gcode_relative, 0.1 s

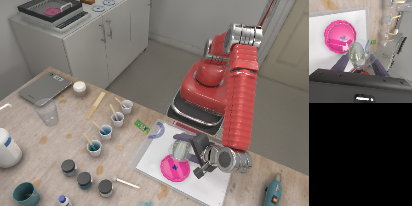R 560 33 84, -35 -64 -69, -26 -64 73, 77. Camera 1065 101 843, -64 -26 -73, -44 89 7

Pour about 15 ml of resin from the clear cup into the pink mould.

G91 G1 X0.1 Y0.1 Z0.4 A0.0 B0.0 C0.0 S72.7
